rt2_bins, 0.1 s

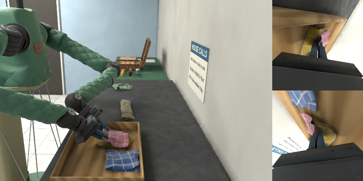R 582 -458 897, 72 35 -61, -64 -2 -77, 4. L 581 -374 895, 76 -14 -64, 64 2 77, 5. Base. Camera 720 -1458 1431, 0 96 -29, 100 0 2

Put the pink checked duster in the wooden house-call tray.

0 128 129 128 128 128 128 245 128 129 128 128 128 128 239 128 128 128
